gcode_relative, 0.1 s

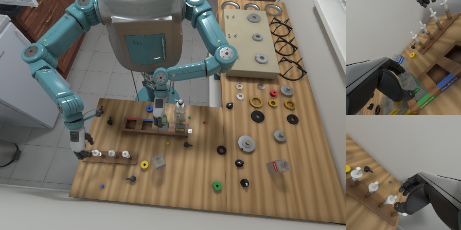R 637 -262 166, 0 0 -100, 99 -16 0, 30, tips 15 24 124, 24 69 125, 6 69 125. L 503 49 122, 9 7 -99, -98 17 -7, 46, tips 15 -15 124, 24 -77 125, 7 -76 125. Base. Camera 848 79 893, -43 4 -90, 8 100 1

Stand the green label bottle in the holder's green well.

T1 G91 G1 X0.0 Y0.0 Z0.0 A0.0 B0.0 C0.0 S30.1
T2 G91 G1 X3.0 Y2.0 Z-2.9 A-1.2 B1.4 C0.0 S31.4
